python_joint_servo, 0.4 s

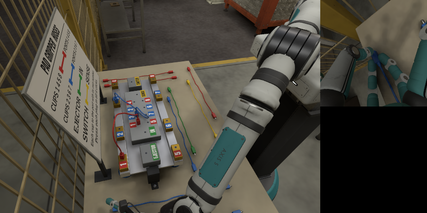R joints -37 80 54 -81 26 -73, 780 414 22, 74 1 -68, -68 -1 -74, 16, tips 0 -14 147, 113 -37 129, 12 11 148, -12 11 148, -113 -37 129. Torso joints 806. Base. Camera 698 517 668, -16 -67 -73, -97 23 1
arm.servo_j([-0.653, 1.393, 0.947, -1.413, 0.459, -1.279])
arm.gripper.move(0.016)
arm.move_thumb(0.000, -0.014, 0.147)
arm.move_index(0.113, -0.037, 0.129)
arm.move_middle(0.012, 0.011, 0.148)
arm.move_ring(-0.012, 0.011, 0.148)
arm.move_little(-0.113, -0.037, 0.129)
torso.move(0.806)
base.move(0.000, 0.000, 0.000)

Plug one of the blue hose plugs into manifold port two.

arm.servo_j([-0.652, 1.369, 0.970, -1.413, 0.459, -1.280])
arm.gripper.move(0.000)
arm.move_thumb(0.000, -0.015, 0.147)
arm.move_middle(0.004, 0.009, 0.146)
arm.move_ring(-0.003, 0.009, 0.146)
arm.move_little(-0.112, -0.036, 0.130)
